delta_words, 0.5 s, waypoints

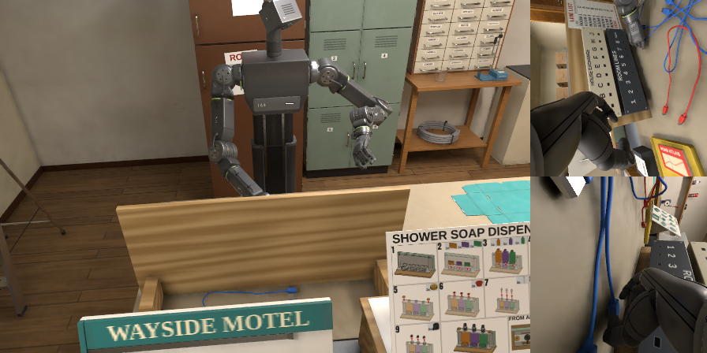R 31 1010 1047, -12 68 -72, 99 0 -16, 16, tips 14 19 90, 14 59 91, 6 36 62, -8 34 55, -18 33 50. L 354 772 1238, 50 68 -53, 72 0 69, 16, tips 14 -20 91, 14 -60 91, 6 -36 62, -8 -34 55, -18 -33 50. Base. Camera 1019, -2 54 84, 100 4 0

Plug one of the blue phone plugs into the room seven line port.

R down 8 tipaway 0 close 4t501505501i501496501m500500499r500500499l501500500 L right 0 open 1t500500500i500499500m500500500r500500499l500500499 B500500500
